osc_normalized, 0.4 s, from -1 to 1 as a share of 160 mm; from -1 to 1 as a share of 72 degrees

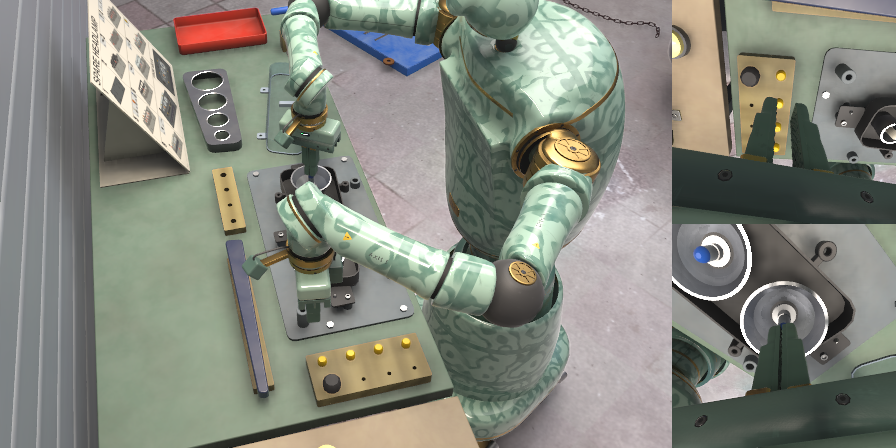R 456 -65 99, 0 0 -100, 83 -56 0, 0. L 541 339 173, 0 0 -100, -14 -99 0, 15. Base. Camera 677 1020 1083, -17 -67 -72, -97 24 0

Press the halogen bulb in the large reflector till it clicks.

[0.004, 0.001, -0.022, 0.000, 0.000, 0.000, 1.00, 0.000, 0.000, 0.000, 0.000, 0.000, 0.000, 0.74, 0.000, 0.000, 0.000]
